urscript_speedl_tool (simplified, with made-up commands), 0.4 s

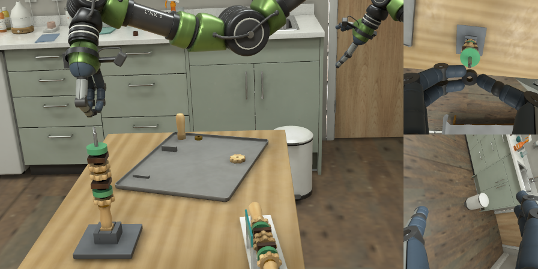R 457 435 1961, -45 54 71, 19 -72 67, 126, tips 0 -75 146, 12 74 147, -12 74 147. L -249 364 1119, 0 100 0, -8 0 -100, 14, tips 0 16 129, 12 -14 130, -12 -15 131. Base. Camera 675, -2 35 94, 100 6 0

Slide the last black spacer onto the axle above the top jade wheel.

right: speedl(in_tool([0.000, 0.000, 0.000, 0.00, 0.00, 0.00]), a=5)
right: rq_move(0)
right: set_thumb([0.000, 0.000, 0.000])
right: set_index([0.000, 0.000, 0.000])
right: set_middle([0.000, 0.000, 0.000])
left: speedl(in_tool([0.000, -0.002, 0.048, -0.02, -0.01, 0.00]), a=5)
left: rq_move(235)
left: set_thumb([0.000, 0.000, 0.000])
left: set_index([0.000, 0.000, 0.000])
left: set_middle([0.000, 0.000, 0.000])
set_base([0.000, 0.000, 0.000])
